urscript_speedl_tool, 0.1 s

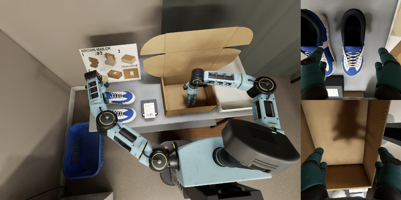R 237 881 382, 1 100 -6, 9 -6 -99, 112, tips 19 -66 131, 19 66 131, -19 66 131, -19 -66 131. L -343 894 409, 0 100 0, -9 0 100, 112, tips 19 66 131, 19 -66 131, -19 -66 131, -19 66 131. Base. Camera 1060, -3 93 37, 100 3 0

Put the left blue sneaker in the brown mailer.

speedl(in_tool([0.003, -0.002, 0.001, 0.00, 0.00, 0.00]), a=5) # right
rq_move(0) # right
set_thumb([0.000, 0.000, 0.000]) # right
set_index([0.000, 0.000, 0.000]) # right
set_middle([0.000, 0.000, 0.000]) # right
set_ring([0.000, 0.000, 0.000]) # right
speedl(in_tool([0.000, 0.000, 0.000, 0.00, 0.00, 0.00]), a=5) # left
rq_move(0) # left
set_thumb([0.000, 0.000, 0.000]) # left
set_index([0.000, 0.000, 0.000]) # left
set_middle([0.000, 0.000, 0.000]) # left
set_ring([0.000, 0.000, 0.000]) # left
set_base([0.050, -0.072, 0.01])
